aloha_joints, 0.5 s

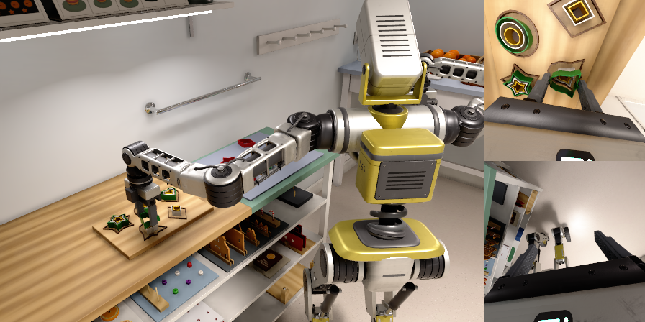R joints 113 61 -93 125 -71 97 -115, 336 -224 201, 0 0 -100, 0 -100 0, 110. L joints 101 137 -95 85 -99 92 -96, 17 678 63, 0 0 -100, -71 -71 0, 54. Torso joints 351. Base. Camera -902 410 722, 88 -2 -47, -3 -100 -3
[1.771, 2.384, -1.655, 1.489, -1.723, 1.611, -1.676, 0.49, 1.973, 1.070, -1.629, 2.186, -1.241, 1.698, -2.008, 1.00, 0.351, 0.000, 0.000, 0.000]

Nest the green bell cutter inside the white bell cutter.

[1.784, 2.392, -1.690, 1.487, -1.724, 1.581, -1.681, 0.44, 1.973, 1.069, -1.629, 2.186, -1.241, 1.699, -2.008, 1.00, 0.351, 0.000, 0.000, 0.000]
